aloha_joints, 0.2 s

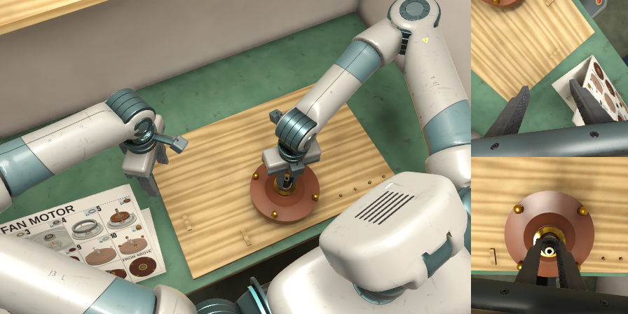R joints 94 24 -105 135 -97 78 -61, 385 -65 116, 0 0 -100, -13 -99 0, 26. L joints 129 46 -124 127 109 -72 -54, 467 234 257, 0 0 -100, -83 56 0, 72. Torso joints 760. Base. Camera 21 214 1128, 42 -16 -89, -41 -91 -3
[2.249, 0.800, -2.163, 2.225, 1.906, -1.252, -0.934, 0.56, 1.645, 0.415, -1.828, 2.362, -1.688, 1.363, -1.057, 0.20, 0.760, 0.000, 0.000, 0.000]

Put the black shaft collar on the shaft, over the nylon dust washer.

[2.249, 0.800, -2.163, 2.224, 1.906, -1.252, -0.934, 0.56, 1.644, 0.414, -1.829, 2.361, -1.687, 1.363, -1.057, 0.28, 0.760, 0.000, 0.000, 0.000]
